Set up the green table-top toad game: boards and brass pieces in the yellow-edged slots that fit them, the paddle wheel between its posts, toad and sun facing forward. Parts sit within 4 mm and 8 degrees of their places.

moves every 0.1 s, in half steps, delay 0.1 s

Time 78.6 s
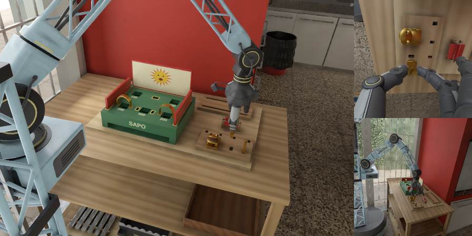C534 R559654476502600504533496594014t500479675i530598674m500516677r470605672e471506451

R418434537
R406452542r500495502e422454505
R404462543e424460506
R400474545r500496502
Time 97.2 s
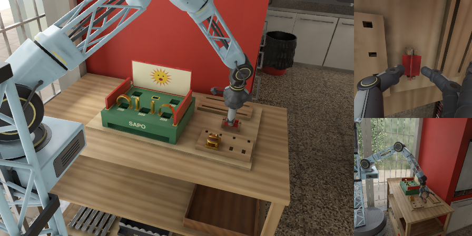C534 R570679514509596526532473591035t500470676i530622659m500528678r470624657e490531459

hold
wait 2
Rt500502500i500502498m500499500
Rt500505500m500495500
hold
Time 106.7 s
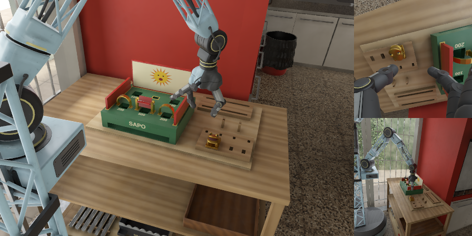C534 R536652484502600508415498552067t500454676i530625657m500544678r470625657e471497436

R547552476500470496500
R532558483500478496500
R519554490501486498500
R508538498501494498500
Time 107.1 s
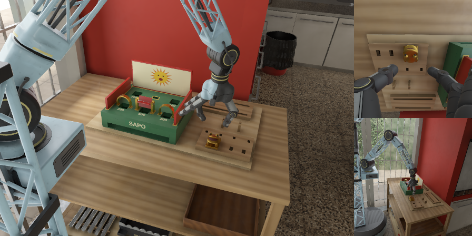C534 R545662480503600508406500535067t500454676i530625657m500544678r470625657e482504434

R503524499
R498510499
R498504499
hold
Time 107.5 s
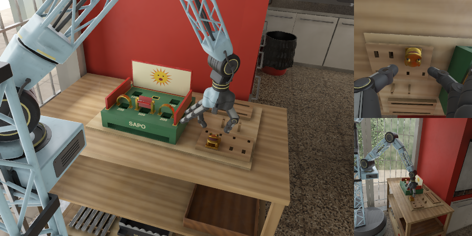C534 R546667480503600509406500533067t500454676i530625657m500544678r470625657e483506435

hold
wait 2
R500514500
R500530500
R500544500
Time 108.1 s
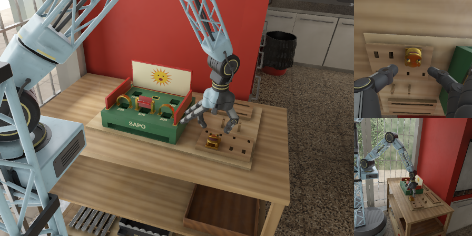C534 R545669480503600509406500533067t500454676i530625657m500544678r470625657e485508436

R500548500500498500500
R498546499
R500538500
R500528500
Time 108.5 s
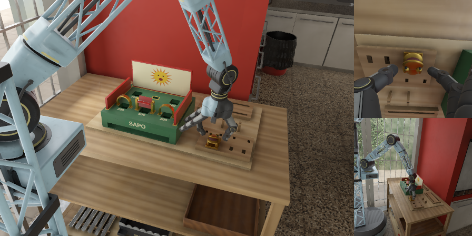C534 R545677480503600508405500533067t500454676i530625657m500544678r470625657e489512437

R500518500
hold
hold
hold
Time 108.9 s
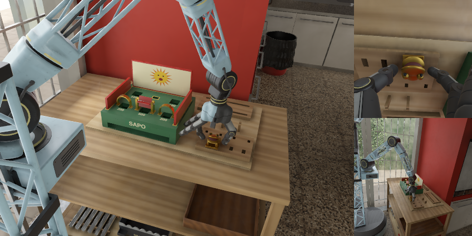C534 R546682480503600509405500533067t500454676i530625657m500544678r470625657e491515438

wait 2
Rt500504500m500497500
Rt500507500m500493500
Rt500510500m500490500
Rt500512500m500488500
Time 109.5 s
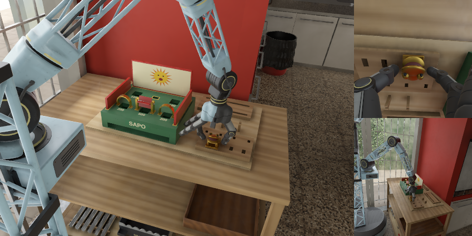C534 R546681480503600509405500533060t500457676i530625657m500540678r470625657e491515438

Rt500503499m500496499
Rt500510498i500497503m500487497r500497503
Rt500516496i500494505m500477493r500494505
Rt500520495i500491508m500472491r500492507
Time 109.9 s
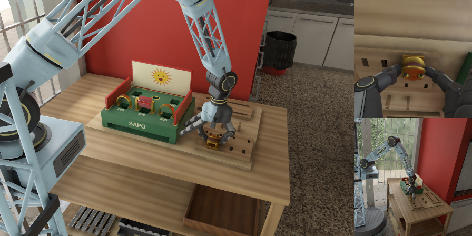C534 R546682480503600509405500533044t500465676i530622659m500532677r470622659e491515438

R500494500i500492506r500492506
R498482499t500520494i500492506m500471491r500492506
R500466500i500492506r500492506
R500452500i500492505r500492505e474470497
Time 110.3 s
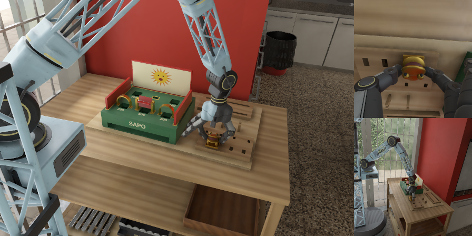C534 R546679480503600509405500533043t500466676i530613667m500532678r470613667e489513437

R499434502i500492505r500492505e464462494
R495416504t500519495m500472491e458452486
R487402511t500518495i500494503m500473491r500493504e448446483
R476398523i500494503m500474491e440446488
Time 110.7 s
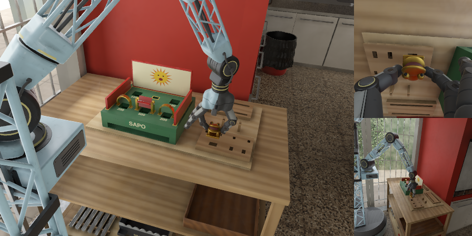C534 R545663481503600509405500533043t500466676i530604672m500532678r470605672e481504435

R463406539t500517495i500494503r500495503
R451416553i500494503m500475492r500496502
R440432560
R433446568i500496502
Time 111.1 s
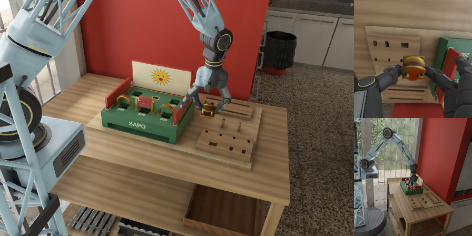C534 R535646491503600509405500533043t500466676i530597675m500532678r470599675e468494435

R428458573
R426468576r500498500
R423478579
R425484580
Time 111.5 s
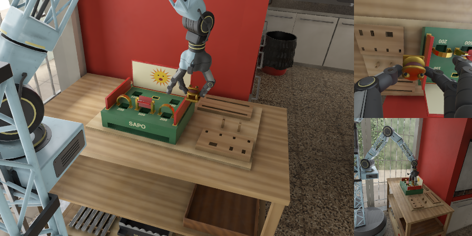C534 R520640506503600508405500533043t500466676i530595676m500532678r470596676e458491440

R423490579t500516496i500499500r500498501
R423494579
R423500579
R425506580e467512548
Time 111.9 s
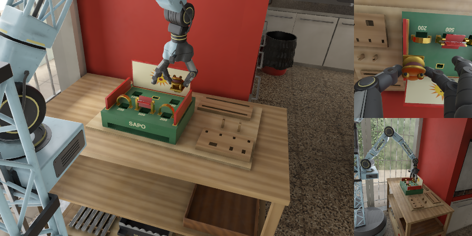C534 R504639522503600508405500533043t500465676i530594676m500532678r470595676e450491447

R425514578
R426524576
R434538566
R446552557
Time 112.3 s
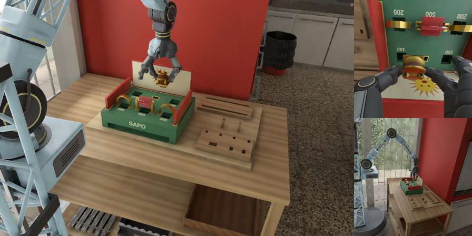C534 R489644538503600508405500533043t500465676i530594676m500532678r470594676e445496458

R462558541
R476556523
R490542510m500476492
R496530503
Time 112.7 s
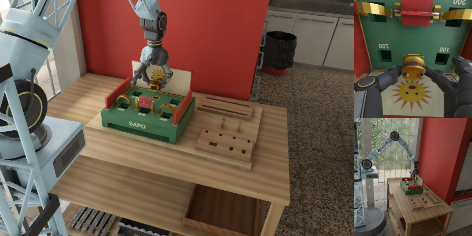C534 R483656544503600508405500533043t500465676i530594676m500532678r470594676e445502467

R500516500
hold
hold
hold
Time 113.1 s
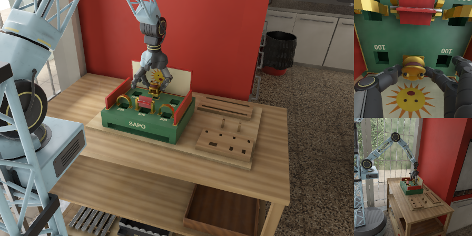C534 R483659544503600508405500533043t500465676i530594676m500532678r470594676e446504468

hold
R501504498497498501500
R501510498496498503500
R500512500498498504500
R500508500
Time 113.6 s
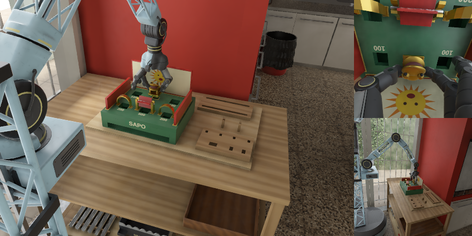C534 R483661544501600507405499531043t500465676i530594676m500532678r470594676e447505469

R498506499
R498508499
R500510500
R500512500
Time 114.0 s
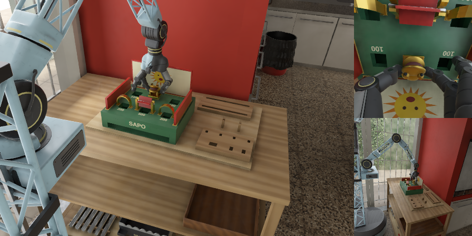C534 R483663544501600507405499531043t500465676i530594676m500532678r470594676e448507470

R500512500
R498514499
hold
hold
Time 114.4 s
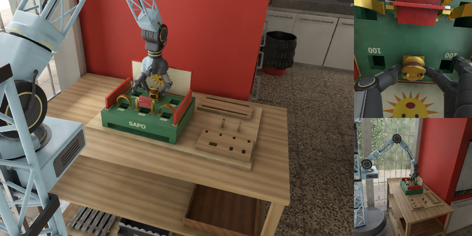C534 R482666544501600507405499531043t500465676i530594676m500532678r470594676e449508471

R500496500
hold
R500500500t500512497m500482495
Rt500504499m500494499
R500496500t500499500m500501500
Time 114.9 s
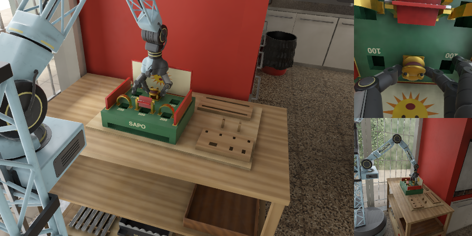C534 R483666544501600507405499531044t500465676i530594676m500532678r470594676e449508471

R500494500
R500490500t500499500
R498480499t500499500m500500499
R499470497t500497500m500503500
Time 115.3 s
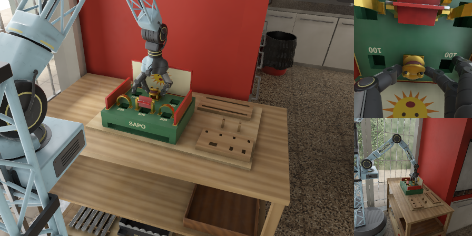C534 R483665544501600507405499531047t500464676i530594676m500534678r470594676e449508471

R499454497t500493500i500510495m500507500r500510495
R498440495t500490500i500517491m500510500r500517491e478468474
R497424489497500501500t500488500i500517491m500511500r500517491
R492416482t500488500i500516489m500512500r500516489
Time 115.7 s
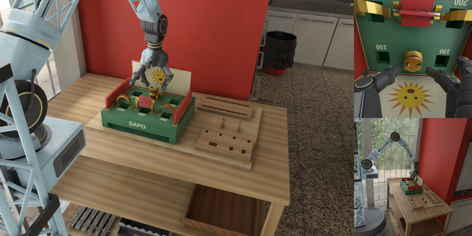C534 R482652543501600507405499531063t500456676i530609669m500542678r470608669e445501465

R492414473497502501500t500488500i500514489m500512500r500514489
R489416466497502501500t500490500i500512491m500510500r500512491
R485422457496502500500m500506500
R481430451496500500500i500504497r500504497
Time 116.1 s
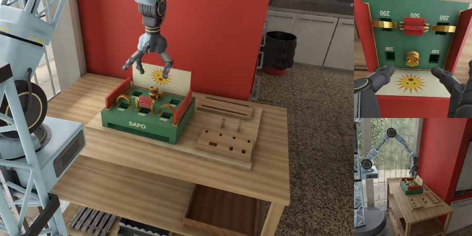C534 R480635536501600505405499532087t500444676i530623658m500554678r470623658e439490453

R481440444495500502500
R479448443495500502500
R480460446495502502500
R481470451495502502500
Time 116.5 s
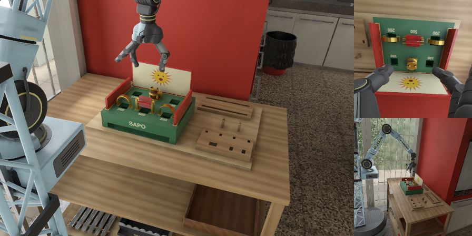C534 R476624524501600503405500532089t500443676i530625657m500555678r470625657e433483442

R487482461
R492488473496500500500
R494494485
hold
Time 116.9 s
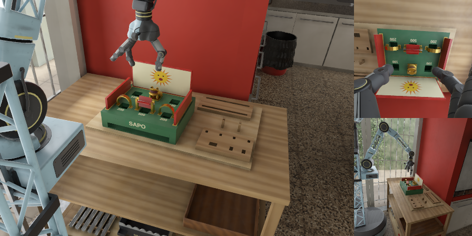C534 R474621518501600500406500533089t500443676i530625657m500555678r470624657e430480437

R500500500499500502500
hold
hold
hold
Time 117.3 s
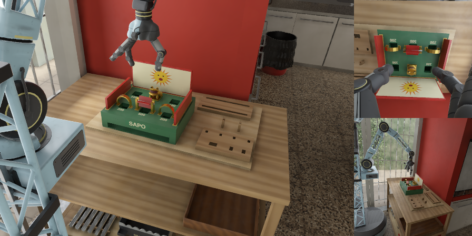C534 R474621518500600500406500533089t500443676i530625657m500555678r470624657e431480437

hold
hold
hold
hold
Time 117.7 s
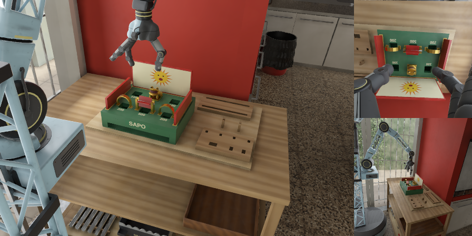C534 R474621518500600500406500533089t500443676i530625657m500555678r470624657e431480437

hold
hold
hold
hold
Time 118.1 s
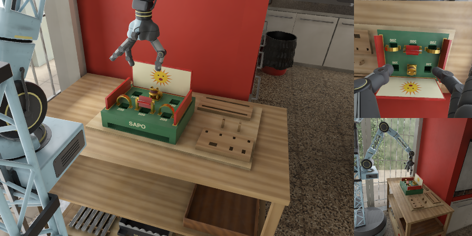C534 R474621518500600500406500533089t500443676i530625657m500555678r470624657e431480437

done
